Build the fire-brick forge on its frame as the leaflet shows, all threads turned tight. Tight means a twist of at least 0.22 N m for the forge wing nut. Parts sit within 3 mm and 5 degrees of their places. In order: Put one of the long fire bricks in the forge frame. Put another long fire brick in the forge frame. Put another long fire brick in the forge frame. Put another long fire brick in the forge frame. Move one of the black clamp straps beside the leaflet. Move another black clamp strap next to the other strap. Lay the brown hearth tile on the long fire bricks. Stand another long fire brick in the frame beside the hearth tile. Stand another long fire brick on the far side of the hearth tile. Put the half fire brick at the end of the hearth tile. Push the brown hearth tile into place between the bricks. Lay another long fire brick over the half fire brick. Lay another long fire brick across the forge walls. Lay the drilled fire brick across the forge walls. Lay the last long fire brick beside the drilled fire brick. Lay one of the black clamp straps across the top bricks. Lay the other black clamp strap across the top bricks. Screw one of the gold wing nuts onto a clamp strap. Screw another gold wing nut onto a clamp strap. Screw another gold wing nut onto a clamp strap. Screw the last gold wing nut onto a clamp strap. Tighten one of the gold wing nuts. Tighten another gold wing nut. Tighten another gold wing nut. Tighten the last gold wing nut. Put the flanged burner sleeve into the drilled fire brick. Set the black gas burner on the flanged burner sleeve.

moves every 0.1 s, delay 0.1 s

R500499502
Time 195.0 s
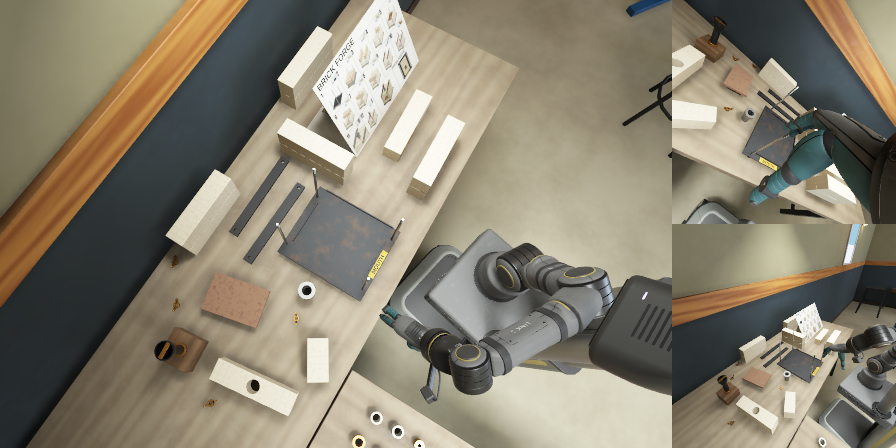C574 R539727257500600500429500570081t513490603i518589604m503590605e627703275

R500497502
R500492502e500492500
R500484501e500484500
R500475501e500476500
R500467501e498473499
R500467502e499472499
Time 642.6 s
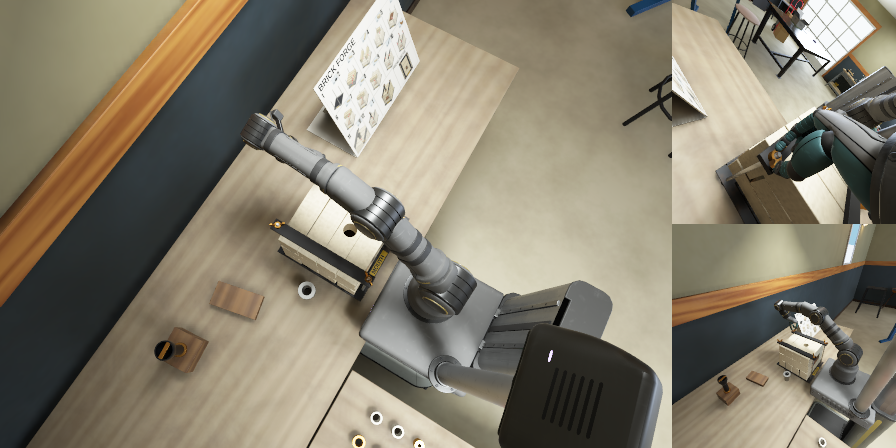C574 R491747360501600505598500480005t505525604i515549604m505536562e526696313

R500500500496475500500t509497501i497509502
R500498500497476500500t509497501i497510502
R500495500498477500500t508498500i498507501
R500491499500478500500t507499500
R500487499500478500500i500501500
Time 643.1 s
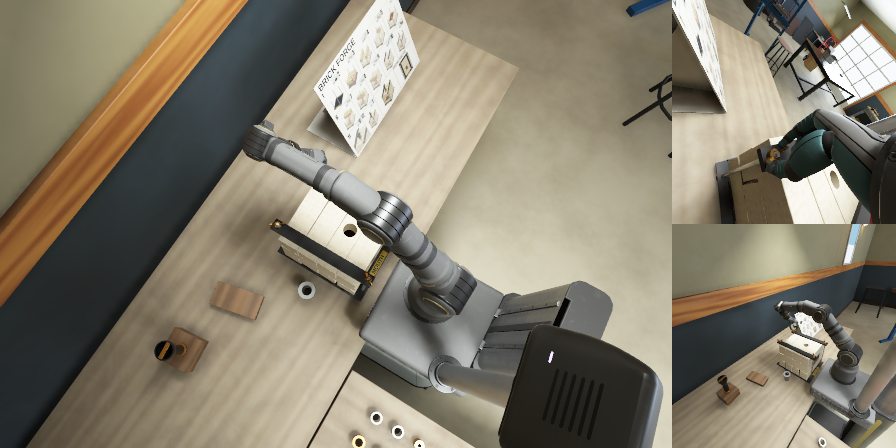C574 R490747360500600500599500514013t513521605i512559606m506536562e528691309

R501485499500478500500i501497500
R501484500500477500500t501501500
R501488500500474500500t497501500i501497499
R500493500500469500500t496501500
R500497500500462500500t496501500i500499500
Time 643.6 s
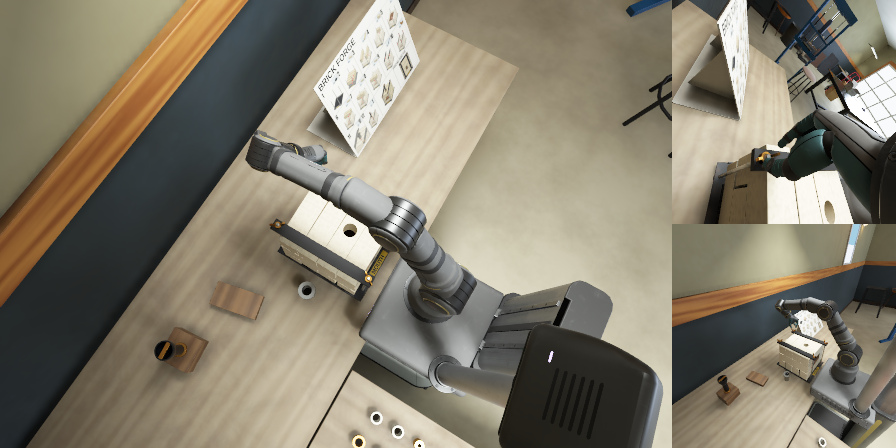C574 R490742359500600500590500544013t517521605i513557606m506536562e534685304

R500499500500456500500
R500499500500453500500
R501500500500451500500
R500500500500451500500
R500500500500451500500
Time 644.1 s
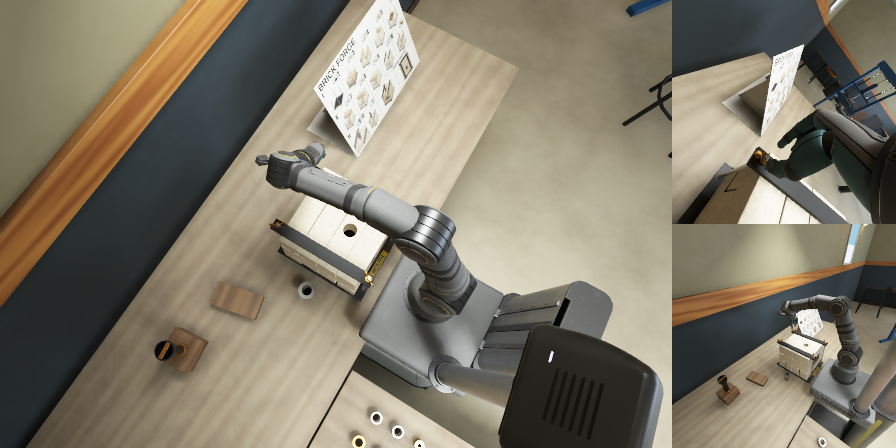C574 R490741359500600500557500582011t513522604i513556606m506536562e545676297

R500499501500452500500
R500499501500454500500
R500499501500456500500
R501499501500459500500
R500500501500461501500
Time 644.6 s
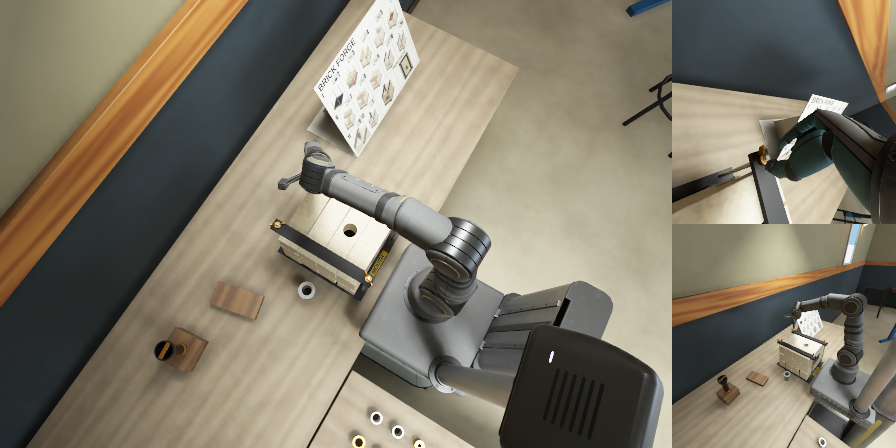C574 R490741359501600500488500599011t513522604i513556606m506536562e557672290

R500500501500463501500
R500500501500464500500
R500499501500464500500
R500499501500463500500
R500499501500462500500
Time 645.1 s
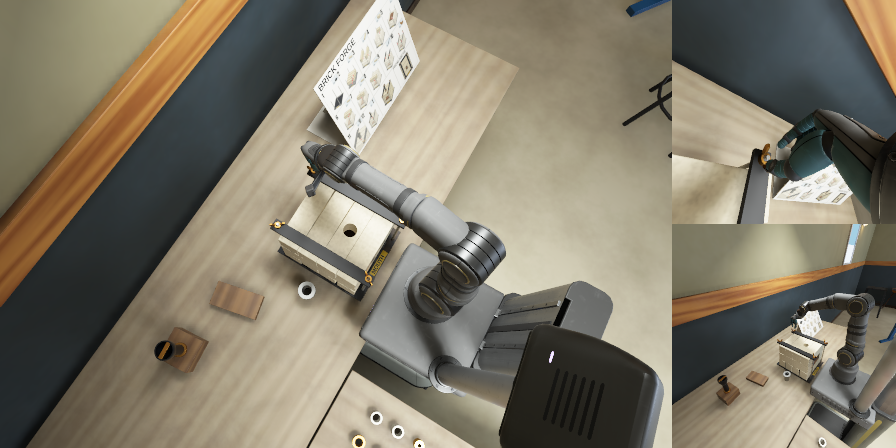C574 R491741359501600500441501580011t513522604i513556606m506536562e562671288

R500500501500459500500
R499500501500457501500
R499499501500454501500
R498499501500452502500
R499499501500450501500
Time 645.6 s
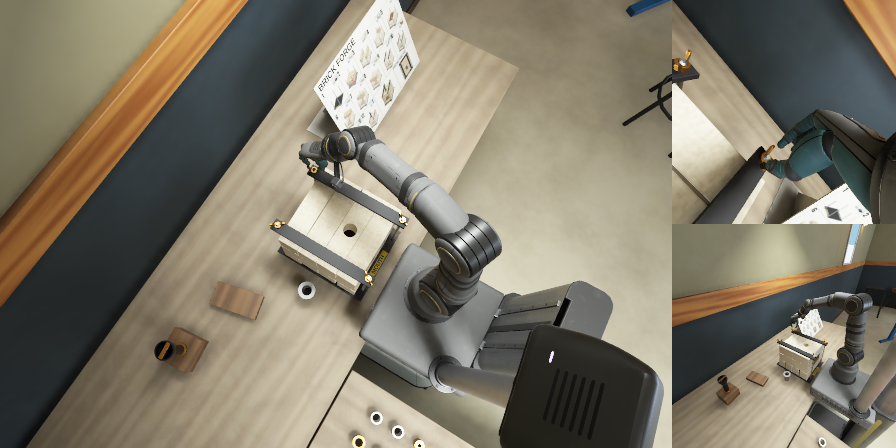C574 R491741359501600499407501537011t513522604i513556606m506536562e560672292

R499499501500450501500
R500500501500454501500
R500500501500460501500
R500500501500473501500
R500500500500485500500
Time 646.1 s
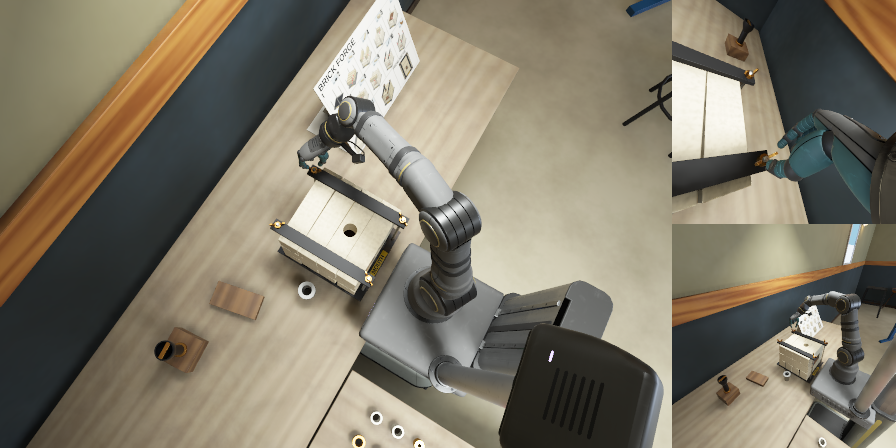C574 R491741359500600500403500474011t513522604i513556606m506536562e554676304

hold
hold
hold
hold
R500508501t500502499i500497499
R499515501500501500500t500506499i500493498m500500499
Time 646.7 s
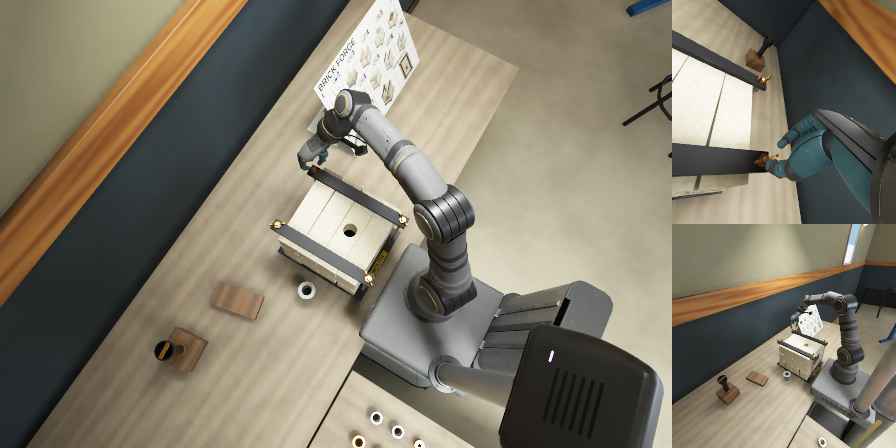C574 R491741359500600500408500461011t513522604i513556606m506536562e553677307

R499519501t500501500i500498500m500501500
R499516500t500503499i500496499m500500499
R500510500t500507498i501493498m500500497
R500505500500502500500t500499501i500502501m500500501
R501502499500508500500
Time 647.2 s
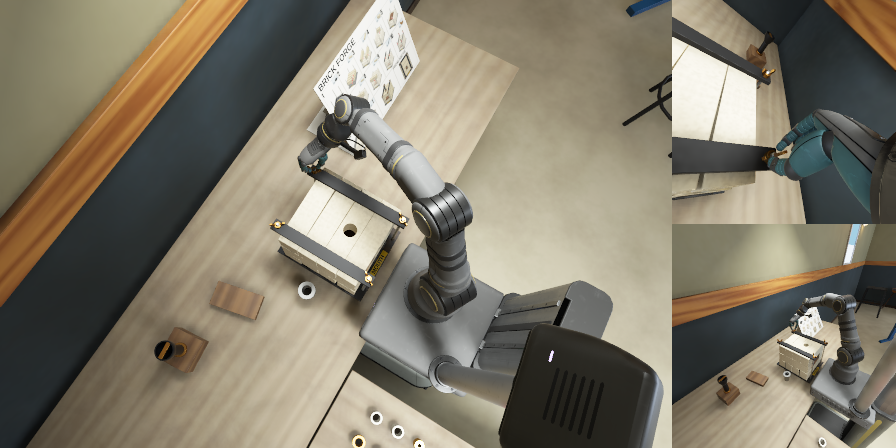C574 R490747359500600500407500462003t513527603i513549604m506536561e552678308

R501501497500516500500t500495502m500500502
R500500497500524500500t501497501
R500500498500529500500
R499499499500532500500t502499500
R499499499500533500500
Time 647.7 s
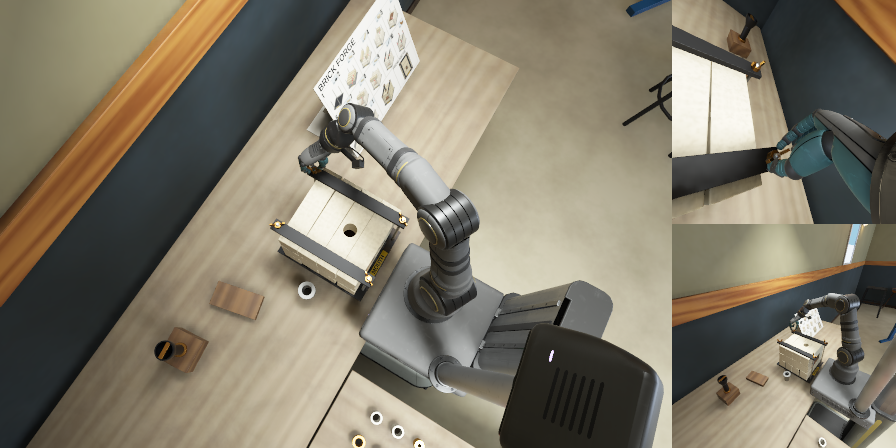C574 R490748359500600500401500483010t510523605i513554606m506536563e554675304

R499499499500533500500t505501500
R499499499500533500500
R499499499500534500500t509502500i499500499
R499500500501534500500
R499500500501535500500t512503500
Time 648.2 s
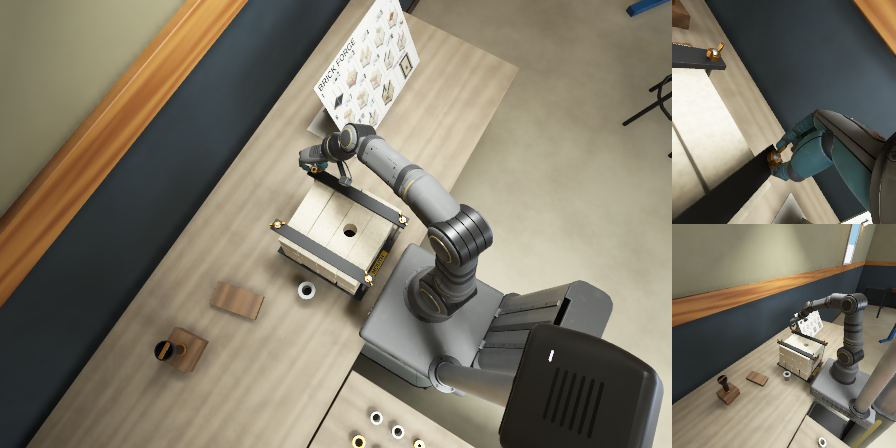C574 R490748359501600500404501527010t504523604i514554606m506536563e558672295

R499500500501533500500t513503500
R499499500500528501500t514503500
R499499500500521501500t514503500i498501500
R499499500500516501500t510506500i499496499m500500499
R500500500500500500500t511510499i500493498m500500497
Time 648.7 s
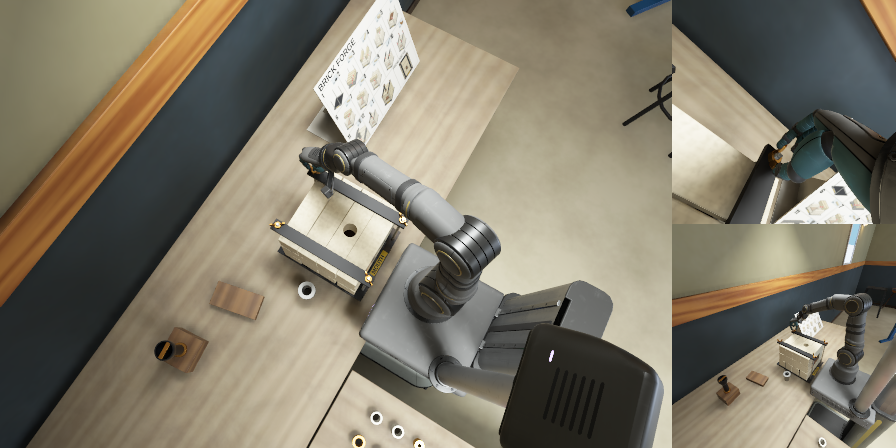C574 R490748359500600500420501560009t503524603i514554605m506536563e560671291

Rt512512498i500491497
Rm500500497
Rm500500497
Rt511509499
hold
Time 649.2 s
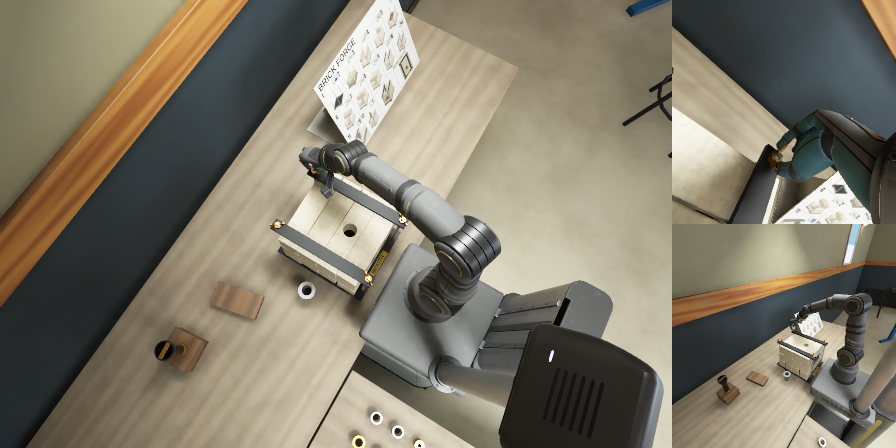C574 R490748359500600500421500561005t502527602i514554605m506537559e560671291

R500499500500504500500t511507500i500492498m500500497
R500499501500508500500t511506500i500493498
R499499501501512500500t511504500i500495498
R499498501501514500500t511503501i499496499m500501498
R499498501501512500500t512501501i499498499m500501500
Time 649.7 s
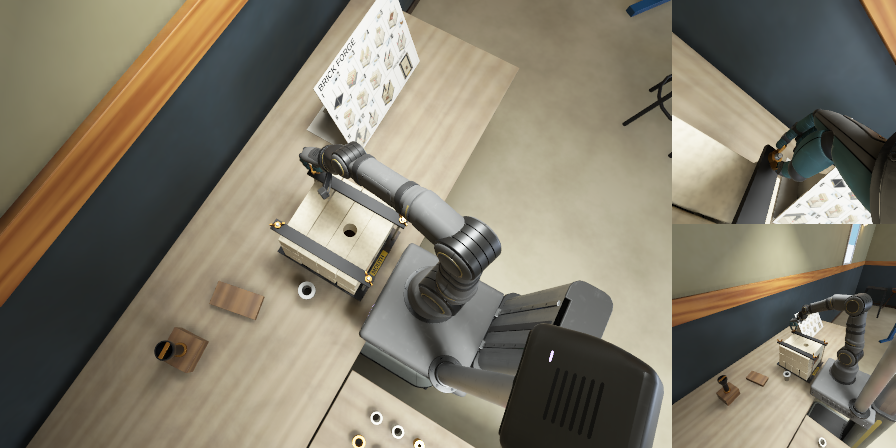C574 R490748359500600500426500567005t501527603i515554605m506537555e560671290

Rm500500501
Rt513501501i498499499m500500502
Rt514500502i498500500m500499503
Rt514502502i498499500
Rt514503501i498497499m500500501
Rt514502501i498499499
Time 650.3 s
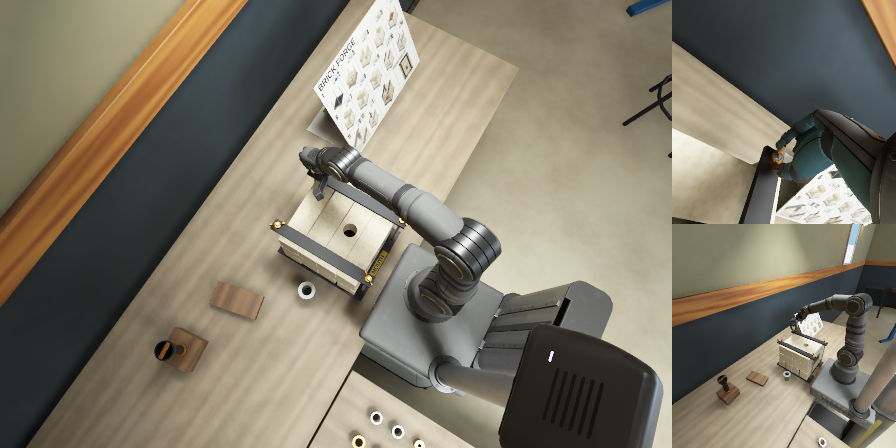C574 R490748359500600500431500572006t499527602i515553605m506537557e560671290

Rt514501501i498500499
R502498501t514500502i498501500
R502498502500502500500m500500501
Rt514503501i498498499
R502498502t514502501i498499499
Rt514501502i498500500
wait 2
R502498502500496500500t510501501
R502498502500490500500t508493502i497508500m500500501
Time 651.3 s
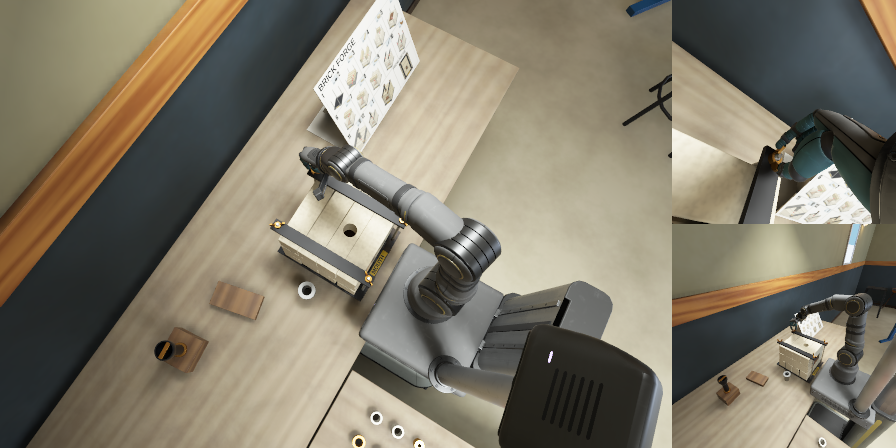C574 R490747359500600500431500572006t499527602i515553606m506537558e560671290

R502498501500485500500t511479503i498520501m500500503
R502498501500483500500t510473502i498526500m500500504
R501499501500482500500t511473501i498527499
R500501501500482500500t508485499i499514498
R500500500500482500500t504495499i499504499
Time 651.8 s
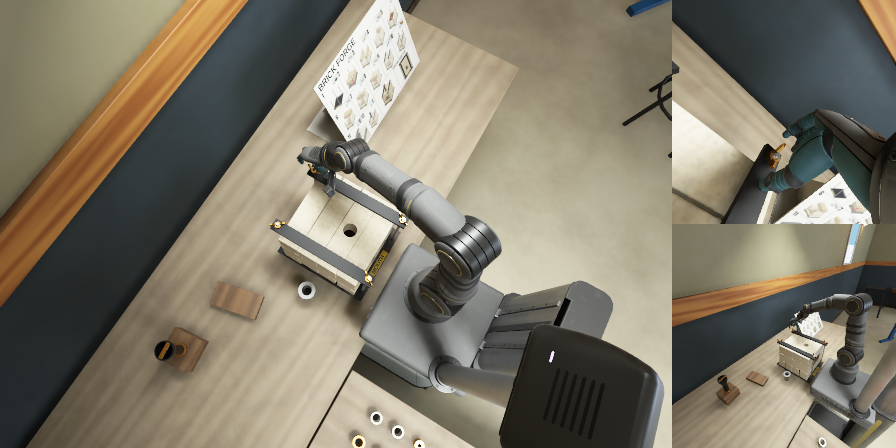C574 R490747359500600500417500556046t510500605i513580606m506537562e560671291

R500500500500481500500i500499500
R501498501500480500500t500501500
R501496502500479500500
R501491503500478500500
R500487503500479500500
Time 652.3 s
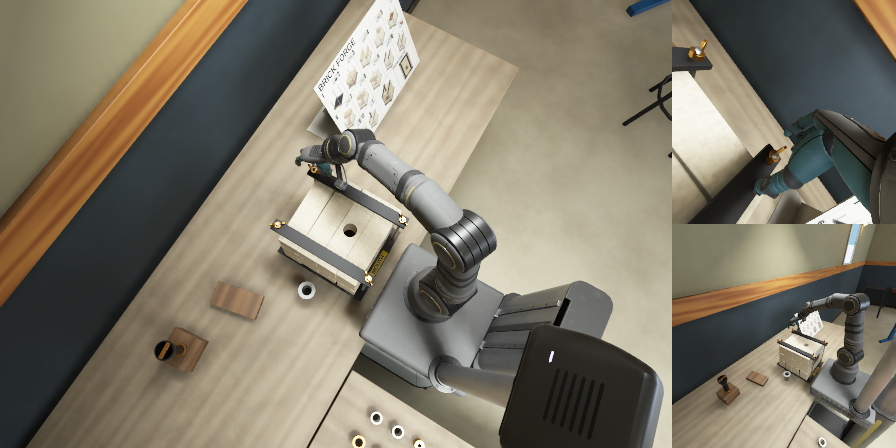C574 R491747359501600500406501535048t513498604i513581605m506537562e559672294

R496481501499485499500
R489476498499493497500
R473477489498501492500
R457481478498507487500
R450488463500512486500
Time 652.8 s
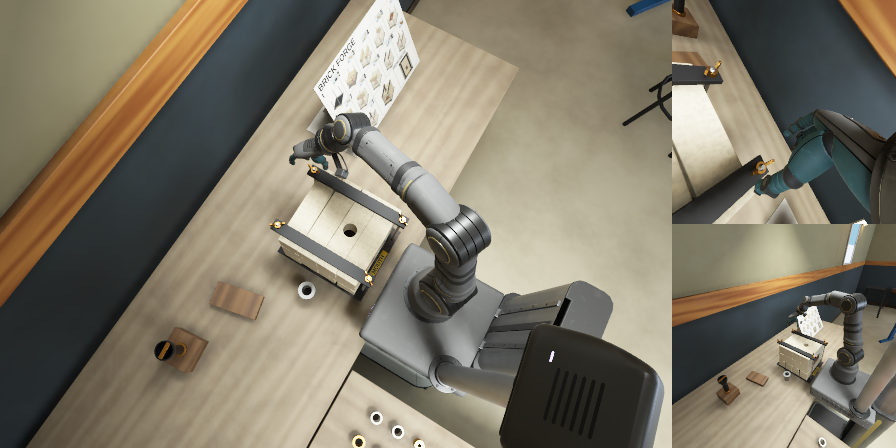C574 R488739359504600499402504517048t513498604i513581605m506537562e557673296

R451494449503515488500
R458498438507517491500
R464500433509517493500
R470503430510517494500
R474507429509518495500
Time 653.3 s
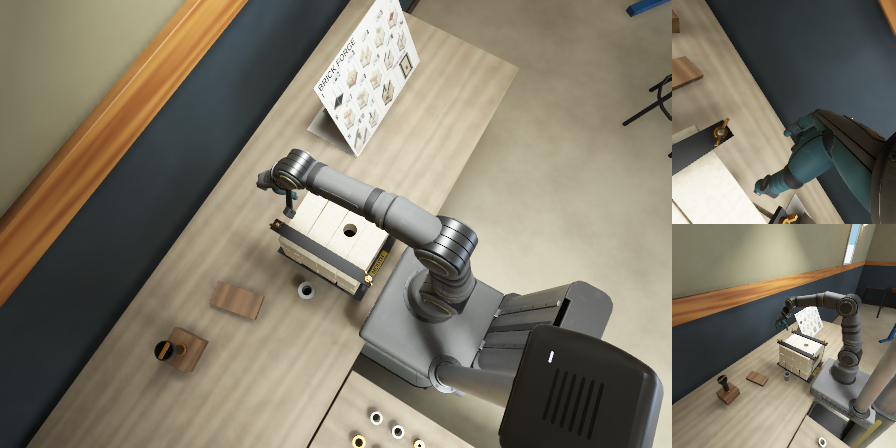C574 R469737337521598502409519538048t513498604i513581605m506537562e552673292

R481513429509520496500
R489520431508521498500
R501531436507522502500
R513540444506522505500
R524548452505521508500
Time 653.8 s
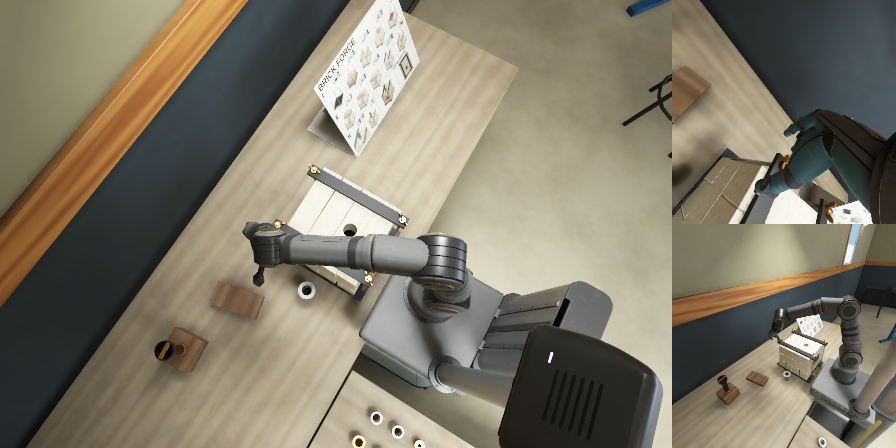C574 R464744309526596506424516563048t513498604i513581605m506537562e548673285

R532553460505519510500
R536556466504517510500
R538557469504514508500
R537558472503511506500
R535557475503508503500
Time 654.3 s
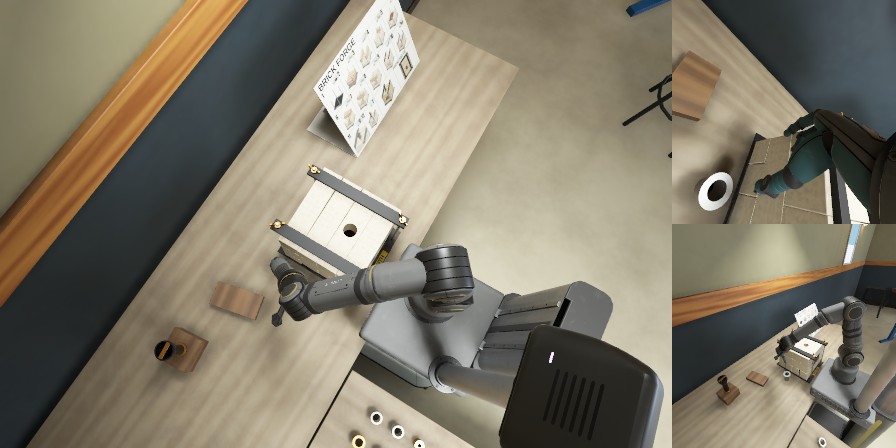C574 R476766293516598508440503580048t513498604i513581605m506537562e550673280

R528552481
R519544488
R511529494
R505515498500501500500
hold
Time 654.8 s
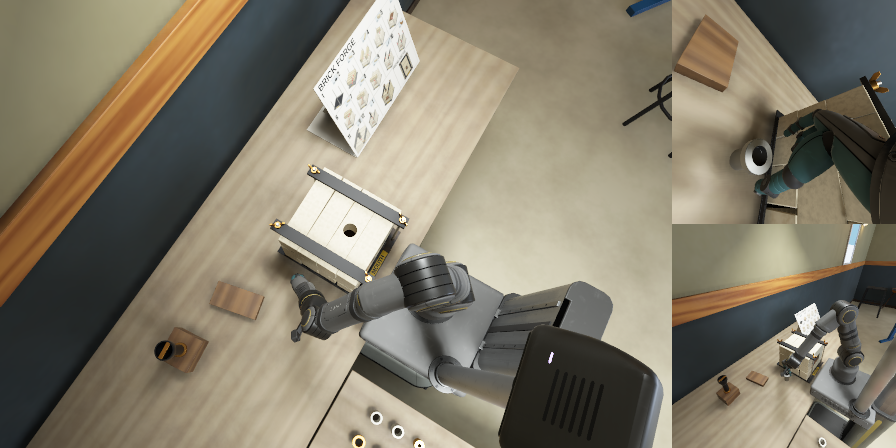C574 R484783287515598510444500583048t513498604i513581605m506537562e542676277

hold
R500500501
hold
Rm500500501
Rt500498500i501502500m499500510
Rt500495500i503506500m498508527
Rt500493499i504507499m498531539
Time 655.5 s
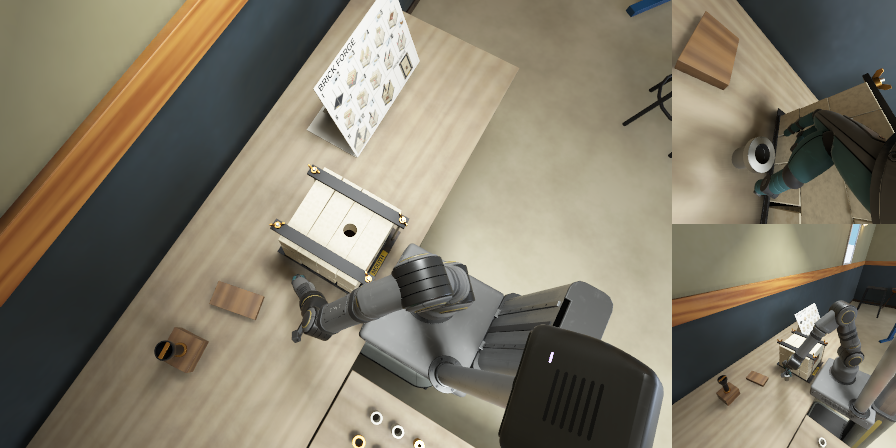C574 R485785287515598510445500583050t513497604i513582605m505536569e541676276

Rt500494499i504505499m499550531
Rt500496499m500544515
Rm500524502
Rm500510499
Ri500503499
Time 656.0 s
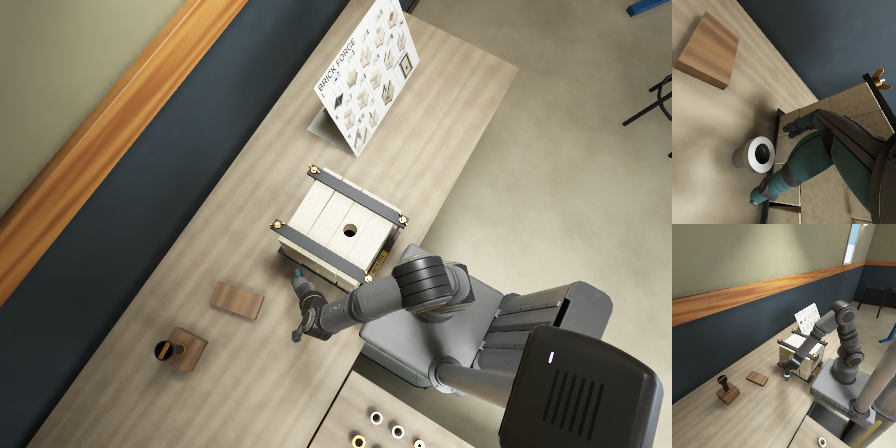C574 R485785287515598510445500583081t513490603i518586605m503587605e541676276

Rm500502500
hold
hold
hold
R498506500t500509501i500495501m500495500
R496512500500499501500i500495501
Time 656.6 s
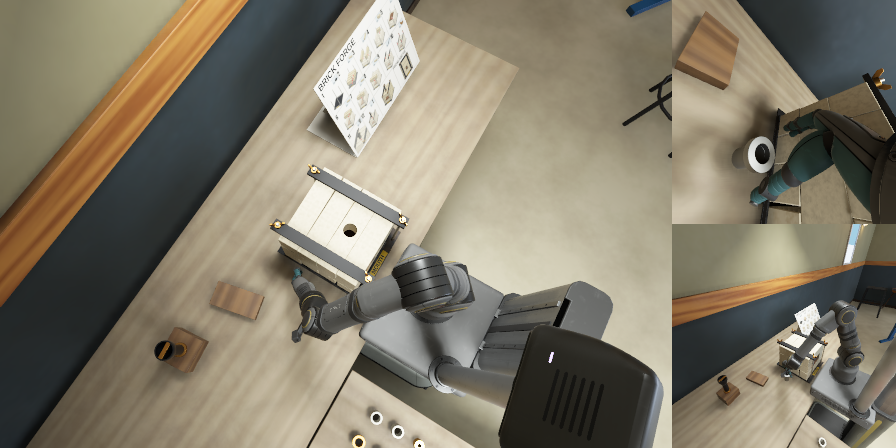C574 R485785287515598510445500583081t513490603i518588605m503589605e541676276

R496517500t500508501i500496500m500495500
R498518500t500506500i500500499m500495500
R499516500t500505500i500502499m500495500
R500513500t500505500i500503498m500495500
Rt500506500i500503498m500495500
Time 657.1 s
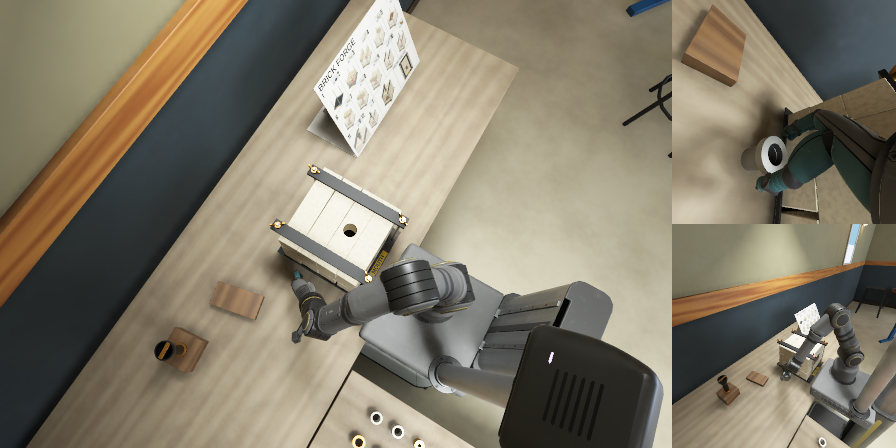C574 R484791286514599510444500583065t513502604i517579607m503581605e536679275

R500504501t500506500i500503498m500495500
Rt500505500i500508498m500495500
Rt500505500m500495500
Rt500504500m500495500
Rt500504500m500495500
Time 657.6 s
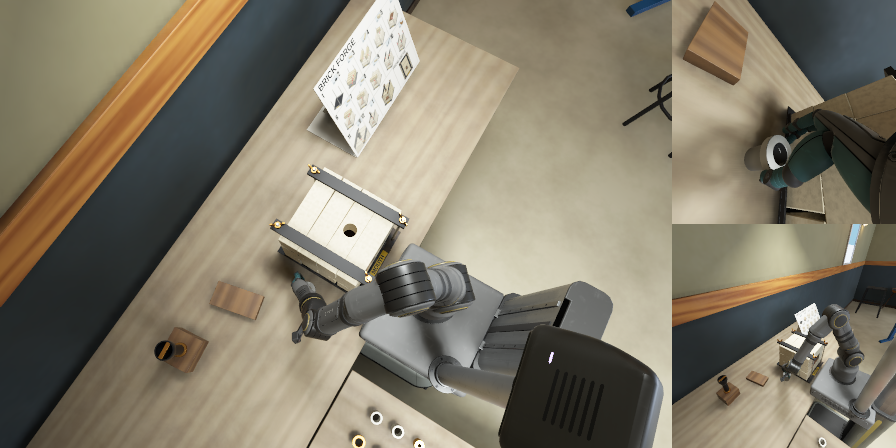C574 R484792286514599510444500583057t513510604i517586605m504573605e535680275

Rt500504500m500495500
Rt500499500m500495500
Rt500499500m500499500
Rt500510499i500493502m500497499
Rt501522496i500486503m500494499
Rt502528493i500482503m500491498
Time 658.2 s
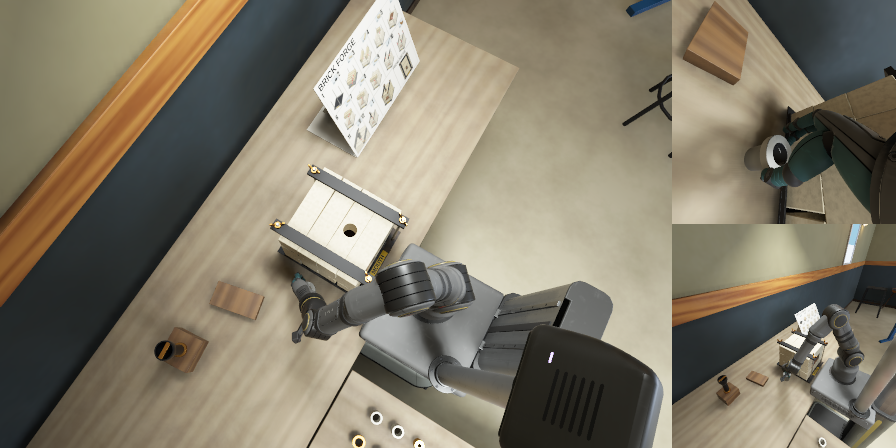C574 R484792286514599510444500583051t513512604i517583606m503569605e535680275

Rt501523495m500489498
Rt501521494i500489500m501482496
hold
R499500501t500522493
Rt500523493
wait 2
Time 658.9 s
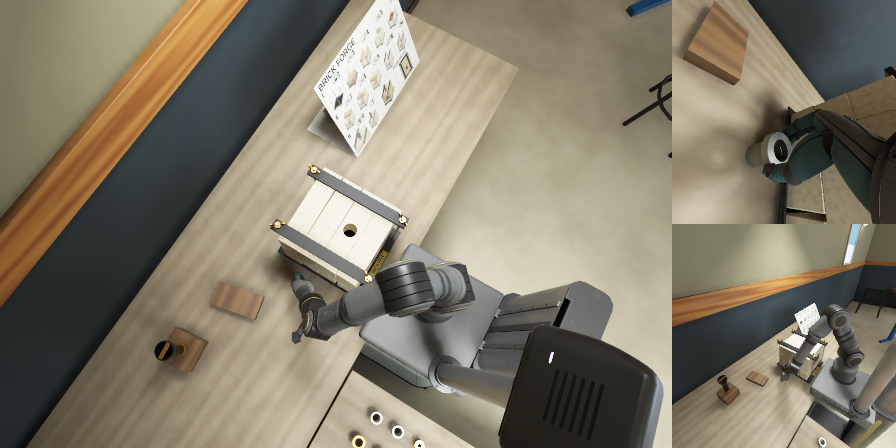C574 R484793286514599510444500583042t514517604i518572608m503571605e534680275

R500491501
R500479501
R500462501500501500500
R500448501500502500500
R500436500501503500500
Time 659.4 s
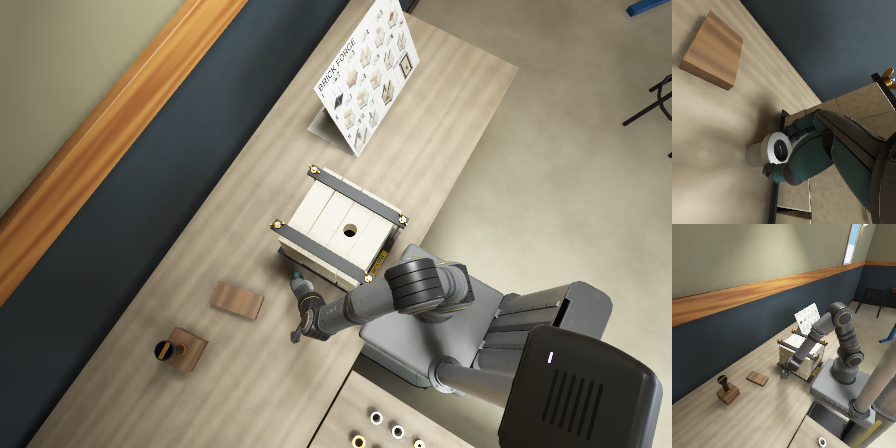C574 R483786286514599510444500583042t514517604i518572608m503571605e538678276

R499430499501504500500
R499428498501505500500
R499427499501505500500
R501428501501506500500
R504428504501508501500
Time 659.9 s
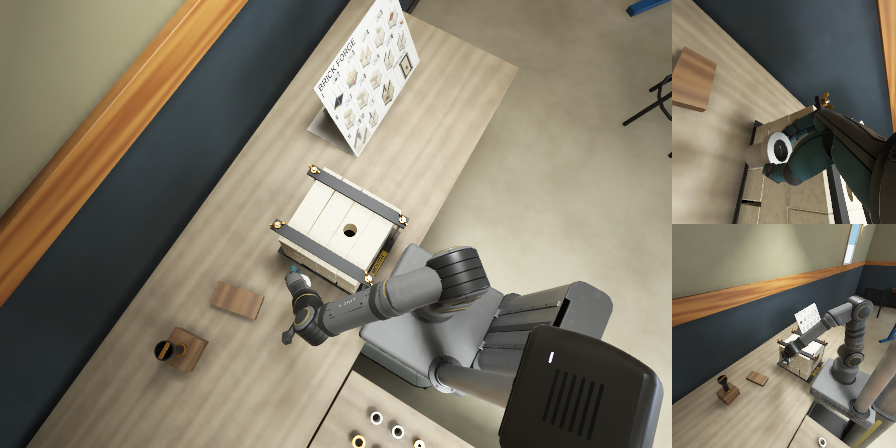C574 R483761286514598510449498586042t514517604i518572608m503571605e555672279

R510431511502511501500t499523493
R516435518503514501500
R524446528504518501500
R530458536504521501500
R535474543504523501500
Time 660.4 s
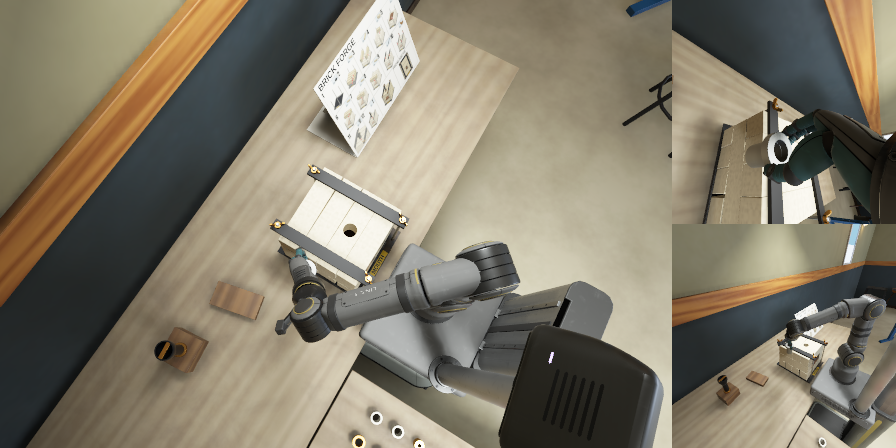C574 R489733291514598511465495594042t513517604i518572608m503571605e567670281

R538485547504524501500
R540494548505524500500
R540500548505524500500
R538508547505523500500
R535516543505522500500
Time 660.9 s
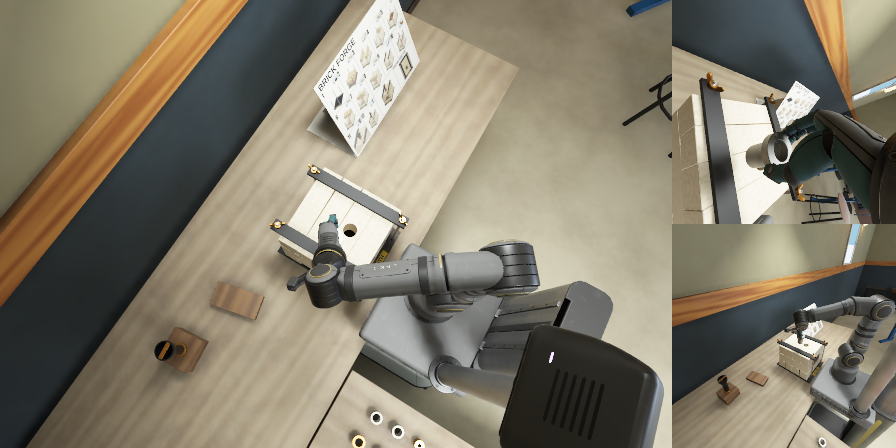C574 R504728309517598511497489599042t513517604i518572608m503571605e576671281

R525524533504516500500
R515528520503510499500
R507523510
hold
hold
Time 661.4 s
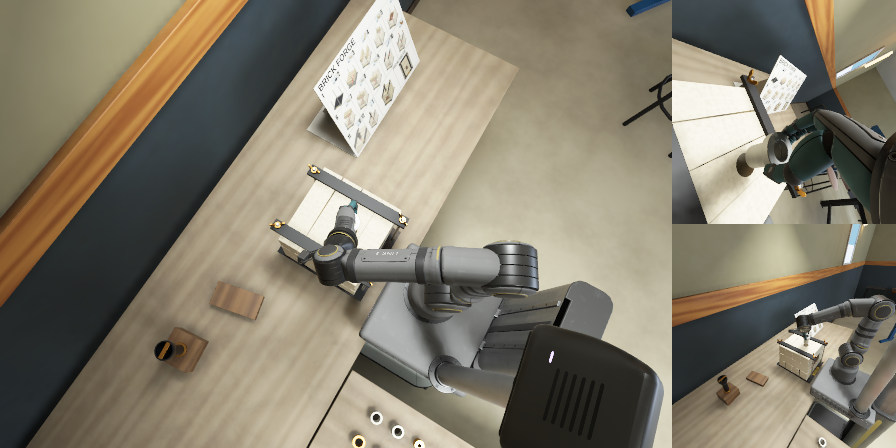C574 R512737319520597513515484598042t513517604i518572608m503571605e577671281

hold
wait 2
R500501499
R500503498501501500500
R500504497
R500505496
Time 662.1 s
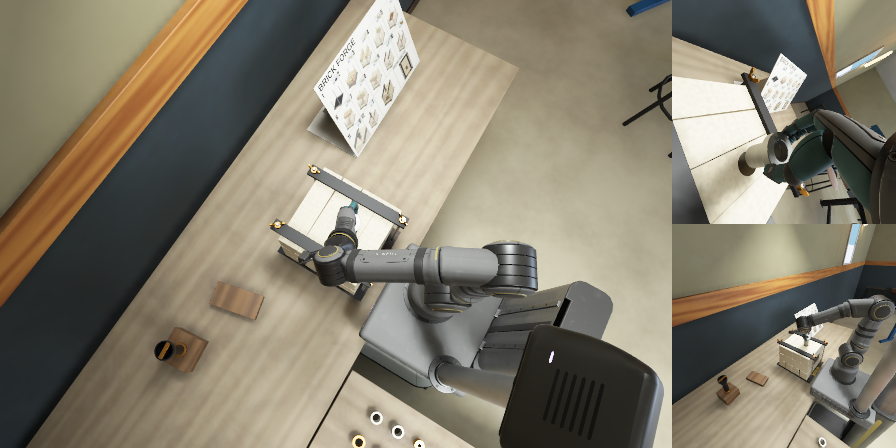C574 R513739319520597513515484598042t513517604i518572608m503571605e576671281

R500505497
R500505497
R499504498
R499503498
R499502497
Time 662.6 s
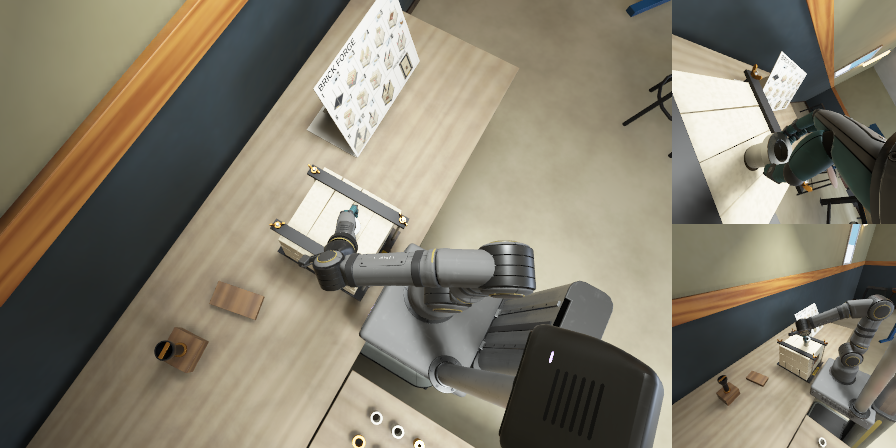C574 R513741318520597513516483597042t513517604i518572608m503571605e575671281

R500502498499500501500
R500504500496500501500
R500504504493500501500
R500503504493500501500
hold
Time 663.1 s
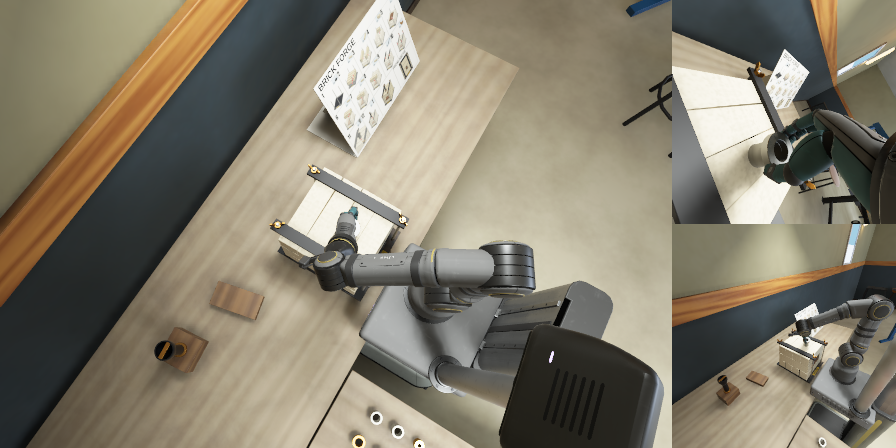C574 R513742317519598511516486598042t513517604i518572608m503571605e575671281

hold
Rt500523494i498492499
hold
hold
R500503502496500501500
